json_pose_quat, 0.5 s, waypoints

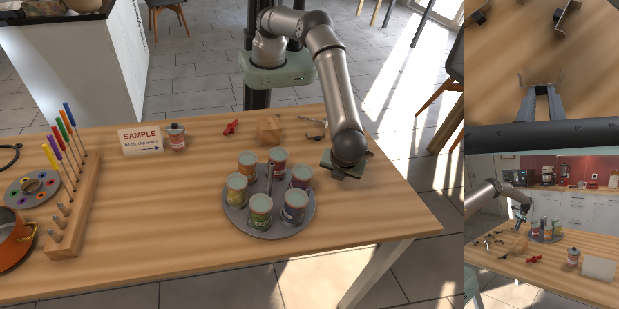R 659 71 28, -37 28 -89, 61 79 0, 17. Base. Camera 1168 -326 667, -71 10 -70, 15 99 -2
{"arm": {"position": [0.659, 0.071, 0.028], "rotation": [0.226, -0.312, -0.919, -0.078], "gripper": 0.017}, "base": [0.000, 0.000, 0.000]}

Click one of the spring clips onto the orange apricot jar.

{"arm": {"position": [0.644, -0.001, 0.142], "rotation": [-0.046, -0.236, -0.971, 0.010], "gripper": 0.008}}
